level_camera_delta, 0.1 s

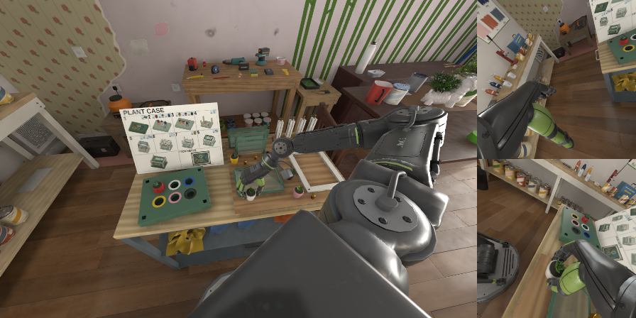R 47 545 316, 2 98 -20, -100 0 -9, 34, tips 15 23 124, 24 71 125, 6 71 125, -10 43 56, -22 41 51. L -493 280 -143, 0 100 0, 63 0 -78, 96, tips 15 12 123, 21 -106 124, 4 -106 125, -13 -107 122, -28 -104 102. Base. Head -39 48. Camera 625, 0 74 67, 100 0 0

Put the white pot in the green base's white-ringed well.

R448486511499511500485t500508498i499496499m500496499r500500500l500500500 L499500500500500500500
